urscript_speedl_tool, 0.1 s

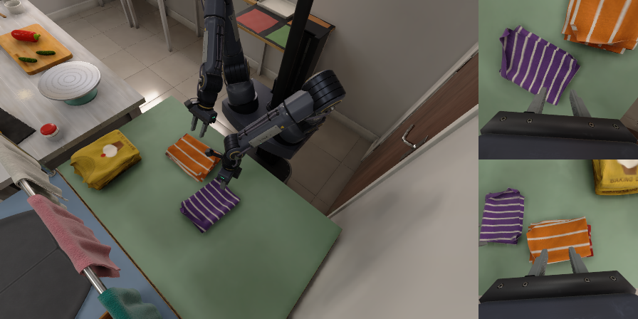R -123 783 603, -27 91 -32, -76 0 65, 41. L 6 846 400, -10 99 -11, 42 14 90, 46. Base. Camera 1747, 6 86 51, 100 -7 0

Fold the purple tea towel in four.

speedl(in_tool([0.000, 0.000, 0.000, 0.00, 0.00, 0.00]), a=5) # right
rq_move(160) # right
speedl(in_tool([-0.019, 0.031, 0.050, -0.14, -0.07, 0.69]), a=5) # left
rq_move(149) # left
set_base([0.000, 0.000, 0.00])
